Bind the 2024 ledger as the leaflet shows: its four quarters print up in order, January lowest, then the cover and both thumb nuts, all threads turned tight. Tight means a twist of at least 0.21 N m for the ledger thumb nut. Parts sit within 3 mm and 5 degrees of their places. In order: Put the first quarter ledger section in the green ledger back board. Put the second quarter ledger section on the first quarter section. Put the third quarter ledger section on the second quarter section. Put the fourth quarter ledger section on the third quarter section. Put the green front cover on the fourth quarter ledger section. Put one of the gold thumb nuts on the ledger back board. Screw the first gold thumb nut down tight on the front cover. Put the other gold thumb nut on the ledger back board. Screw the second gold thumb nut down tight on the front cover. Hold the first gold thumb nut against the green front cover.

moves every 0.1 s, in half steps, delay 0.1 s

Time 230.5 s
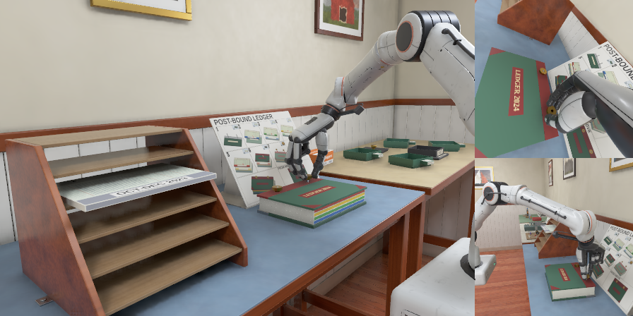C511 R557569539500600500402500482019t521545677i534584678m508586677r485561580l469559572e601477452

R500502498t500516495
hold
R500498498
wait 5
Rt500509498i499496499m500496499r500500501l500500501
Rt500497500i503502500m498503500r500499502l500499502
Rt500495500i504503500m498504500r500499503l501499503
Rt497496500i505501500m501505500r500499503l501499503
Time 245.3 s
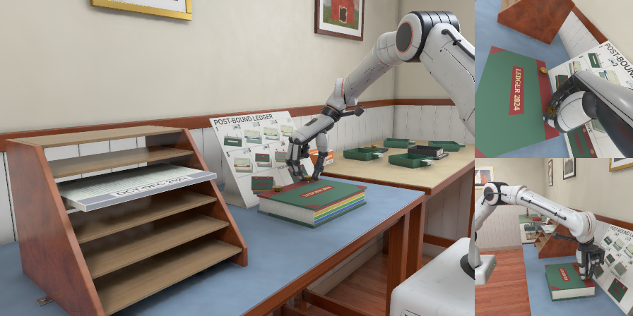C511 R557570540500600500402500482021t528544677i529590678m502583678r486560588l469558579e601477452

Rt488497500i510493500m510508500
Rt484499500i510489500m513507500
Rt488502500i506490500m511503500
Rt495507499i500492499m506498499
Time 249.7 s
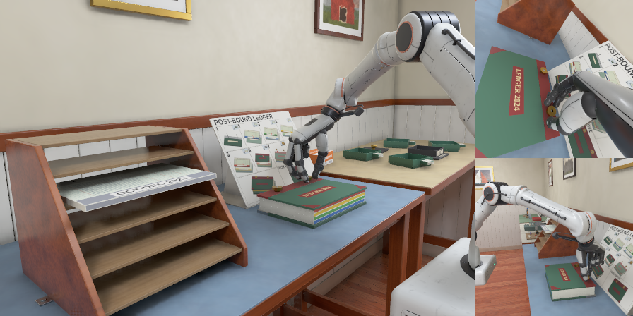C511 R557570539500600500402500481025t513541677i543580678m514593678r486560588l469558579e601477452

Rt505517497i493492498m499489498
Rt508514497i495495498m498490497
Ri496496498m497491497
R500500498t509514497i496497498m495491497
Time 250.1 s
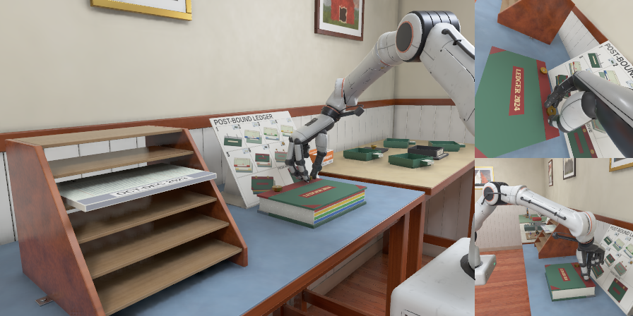C511 R557570539500600500402500482016t512546677i538578679m516589678r486560588l469558579e601477452

Rt510514496i495497498m494490497
Rt510515496i494497498m494490497
Rt510515495i494497497m495489497
Rt508516495i494496497m495489497
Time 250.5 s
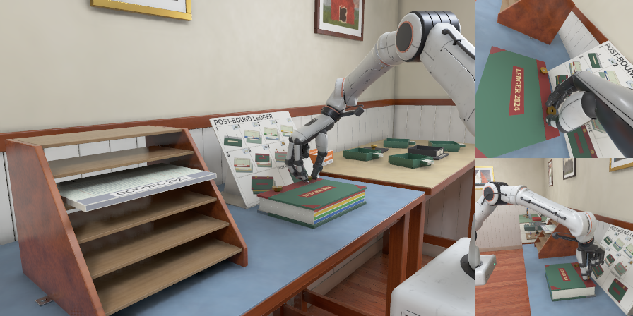C511 R557570539500600500402500482019t519545677i535583679m510587677r486560588l469558579e601477452

Rt507517495i495495497m496489497
Ri496494498m498490497
Rt503500500i499502500m497500501
Rt503497500i501504500m496503501
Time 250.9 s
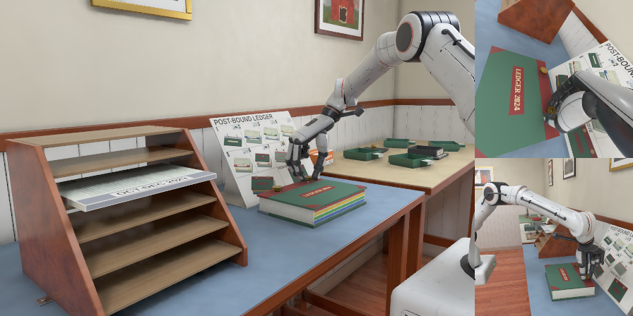C511 R557570539500600500402500482018t527546677i529587678m503582677r486560588l469558579e601477452

Rt502496500i502503499m497504500
R500498498t496496500i506500500m502506500
Rt489497500i510494500m508508500
Rt484499500i511490500m513508500
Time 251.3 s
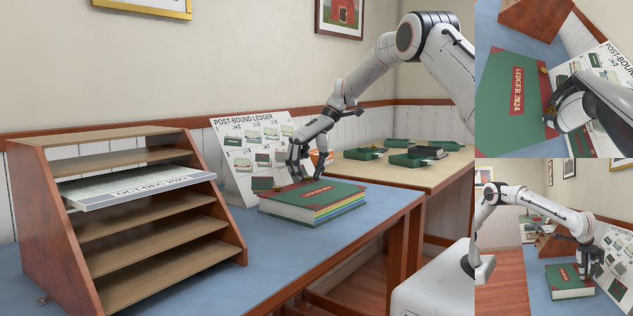C511 R557570539500600500402500482025t528542677i531590678m501586677r486560588l469558579e601477452

Rt487501500i507489500m512504500
Rt493506499i501492499m507499499
Rt500512498i496492498m502492498
Rt504517497i494492498m499489498
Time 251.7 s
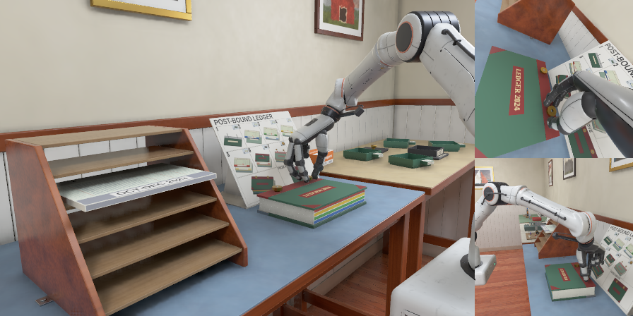C511 R557570539500600500402500481022t512542677i542579678m515593677r486560588l469558579e601477452

Rt508514498i495495499m498489498
Ri496496499
Rt509514497i496497499m496490497
Rt509515496i495498498m495490496
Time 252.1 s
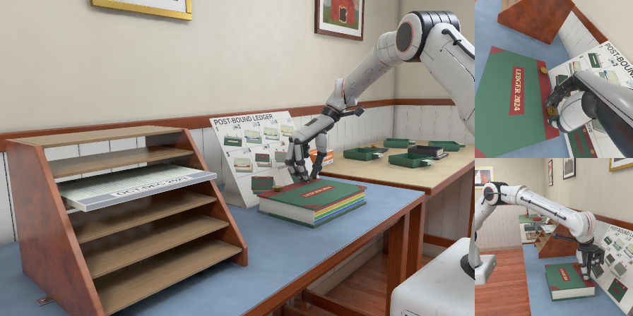C511 R557570539500600500402500482017t514545677i538578678m516589678r486560588l469558579e601477452

Rt509515496i494498498m494490497
Rt509516495i494497497m494489496
Rt509516495i494496497m495489497
Ri494495497m496489497
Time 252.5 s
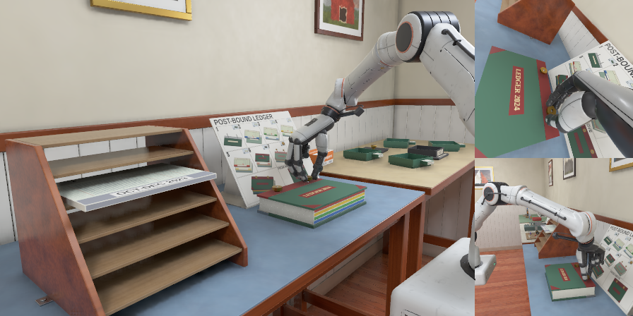C511 R557570539500600500402500481019t520545677i534584679m509586677r486560588l469558579e601477452

Rt506517495i495494497m497489497
Rt504501500i498501500m497499500
Rt503498500i501503500m496502500
Rt503497500i502504500m496504501
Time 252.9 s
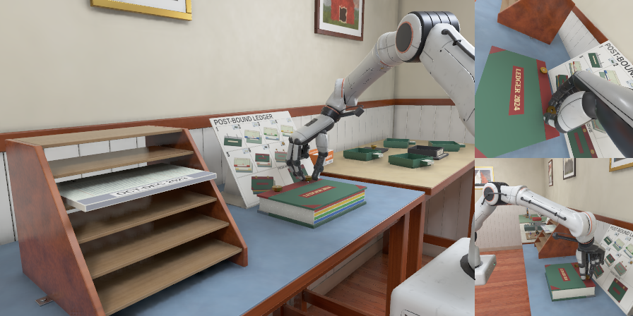C511 R557570540500600500402500481018t527546677i528588678m503582677r486560588l469558579e601477452

Rt499496499i504501499m499505500
Rt492496500i508496500m506507500
Rt485498500i511491500m512508500
Rt484500500i510489500m513506500
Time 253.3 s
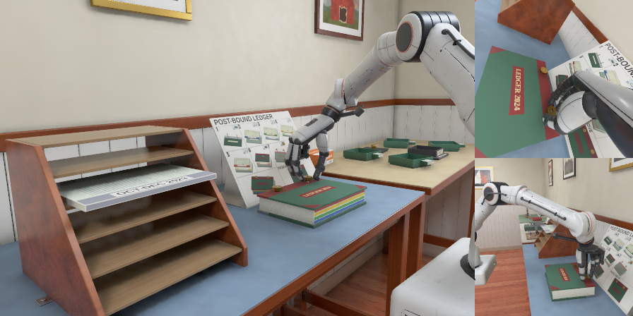C511 R557570539500600500402500482027t524541677i535588678m504589677r486560588l469558579e601477452

Rt490504500i504491500m509501500
Rt498510499i498492499m504495499
Rt504516498i494492498m500490498
Rt505516497i494492498m499490498
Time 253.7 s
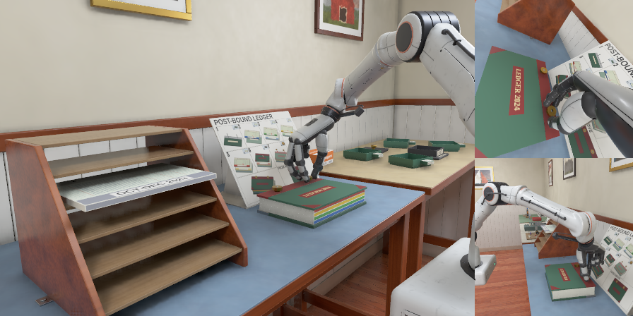C511 R557570539500600500402500481019t512544677i542578678m515591677r486560588l469558579e601477452

Rt508513497i495496498m498490497
Rt508513497i496497498m497490497
Rt509514497i495498498m495490497
Rt510514496i495498498m494490497
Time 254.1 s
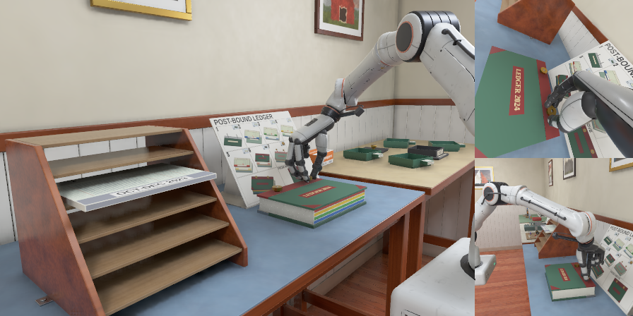C511 R557570539500600500402500482017t514546677i538578678m516589678r486560588l469558579e601477452

Rt510515496i494497498m494489497
Rt509516495i494497497m495488496
Rt508516495i494496497m495488496
Rt506517495i495494497m497489497
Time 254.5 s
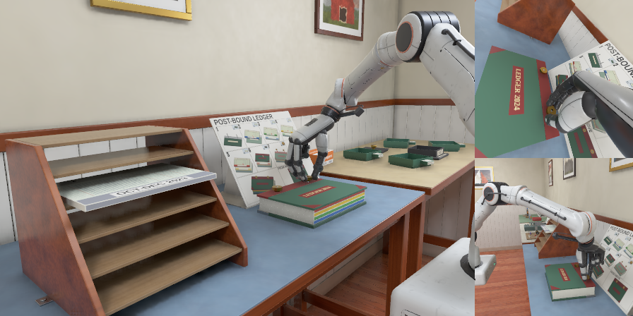C511 R557570540500600500402500481019t523545677i532586678m507585677r486560588l469558579e601477452

Ri496493498m498490497
Rt503499500i499502500m497501501
Rt503497500i502504500m495503500
Rt501496500i504503499m497505500
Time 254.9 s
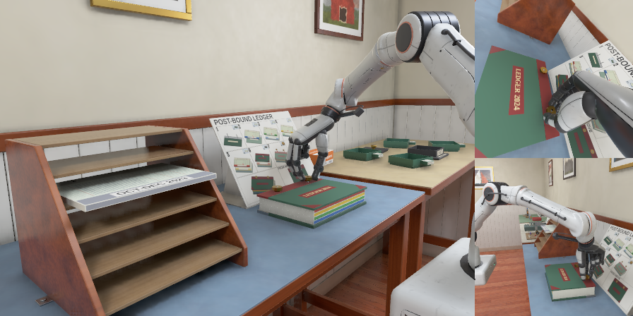C511 R557570540500600500402500481018t527546677i528588679m503582677r486560588l469558579e601477452

Rt495496500i507499500m503507500
Rt488497500i510493500m510508500
Rt484499500i510489500m514507500
Rt488502500i506489500m511503500
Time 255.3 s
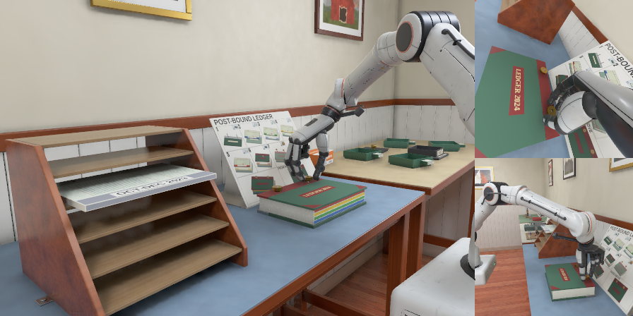C511 R557570539500600500402500482027t523541677i536589678m505590677r486560588l469558579e601477452

Rt495507499i500492499m506498499
Rt502514498i495492498m501492498
Rt504517497i494492498m499489498
Rt507514498i495495499m498490498
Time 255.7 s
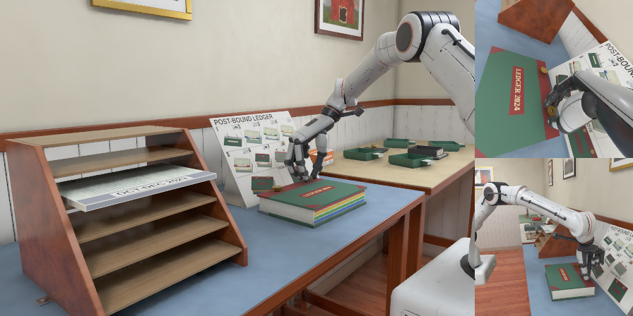C511 R557570539500600500402500482017t512545676i540577678m516590677r486560588l469558579e601477452

Rt508513497i496496498
Rt509513497i496497498m496490497
Rt509514496i495497498m494490497
Rt510515496i494497498m494489497
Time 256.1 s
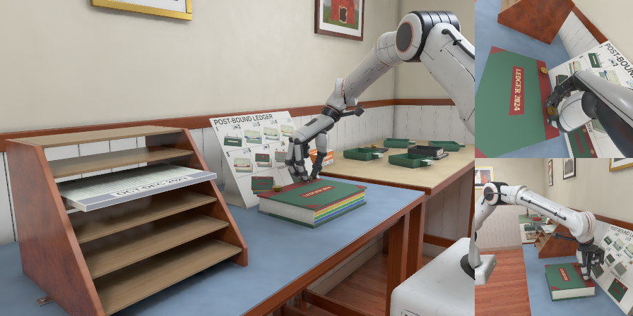C511 R557570539500600500402500482017t515545677i538579678m515589677r486560588l469558579e601477452

Rt509515496i493497498m494489497
Rt508516495i494497497m495489497
Rt507517495i494496497m496488497
Rm498489497
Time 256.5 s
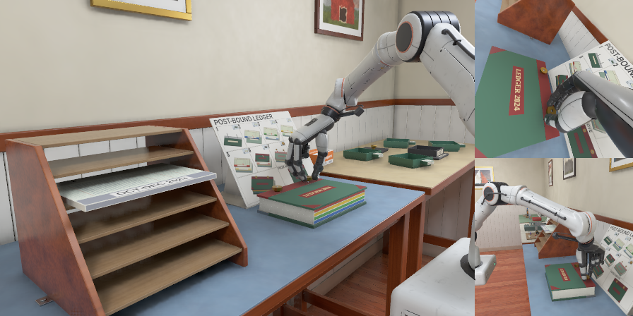C511 R557570539500600500402500481019t523545677i532585679m507585678r486560588l469558579e601477452

Rt503501500i498501500m497499500
Rt502497500i501503500m496502500
Ri502503499m496504500
Rt497496499i505500499m500505500
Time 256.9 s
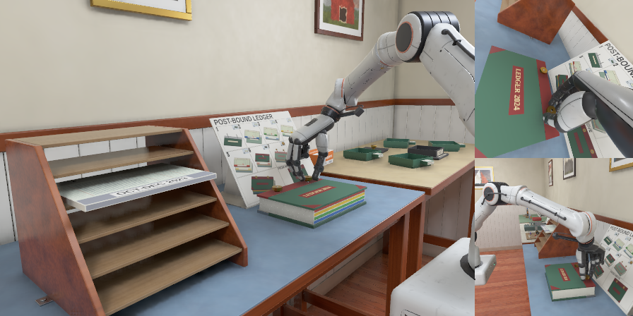C511 R557570540500600500402500481020t528545677i528589679m502583677r486560588l469558579e601477452

R500498498t491497500i509496500m507507500
Rt485498500i511491500m513508500
Rt485500500i509489500m513506500
Rt492505500i503491500m508501500
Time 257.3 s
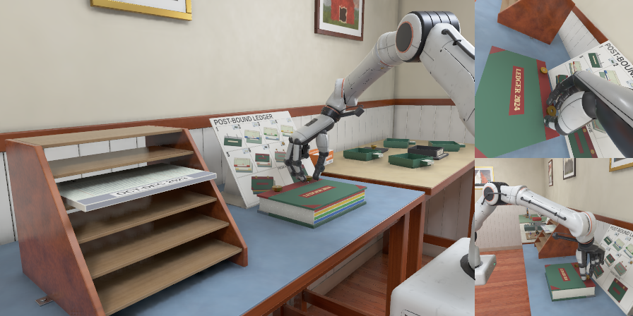C511 R557570539500600500402500482027t520541677i538586678m507591677r486560588l469558579e601477452

Rt499511499i497492499m503494499
Rt504516497i493492498m500489498
Rt508514497i494495498m498489497
hold
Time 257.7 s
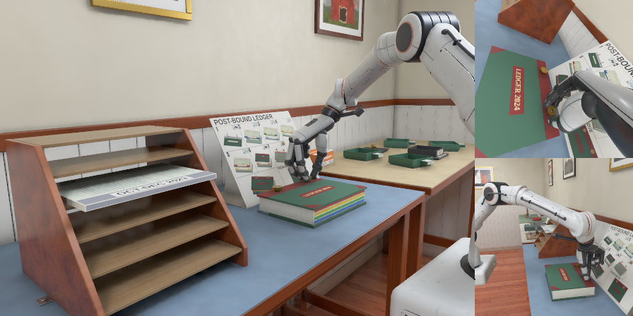C511 R557570539500600500402500482016t512546677i540577678m516590677r486560588l469558579e601477452

Rt509513497i496496498m496491497
Rt509514497i496497498m495491497
Rt509514496i495497498m494490497
Rt509515496i494497498m494489497
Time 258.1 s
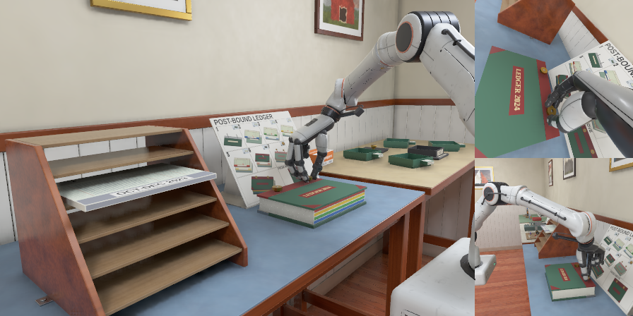C511 R557570539500600500402500481018t516545677i537580678m513588677r486560588l469558579e601477452

Rt509516495i493496497m495489497
Ri493496497m496489497
Rt506517495m498489497
Rt503501499i497501499m497498500
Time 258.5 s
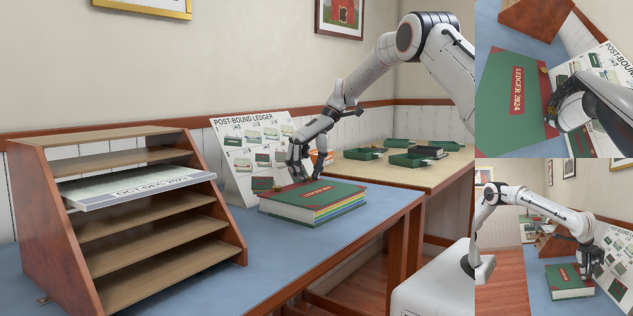C511 R557570539500600500402500482018t525546677i530587678m505584677r486560588l469558579e601477452

Rt503499500i500502500m496501500
Rt503497500i502504500m496503500
Rt500497500i504502500m499504500
Rt493496500i508498500m505506500
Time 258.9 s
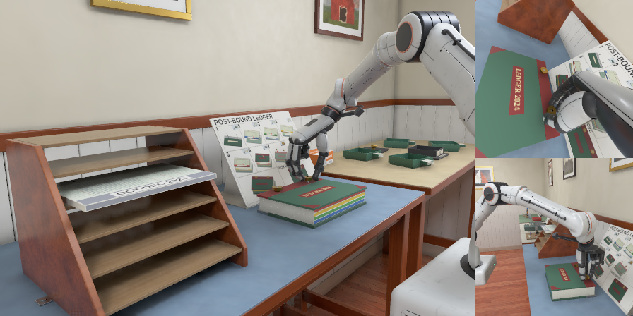C511 R557570539500600500402500482022t529544677i529590678m501584677r486560588l469558579e601477452

Rt486497500i510492500m511508500
Rt484500500i510489500m513507500
Rt489503500i505490500m510503500
Rt497509499i499491499m505496499
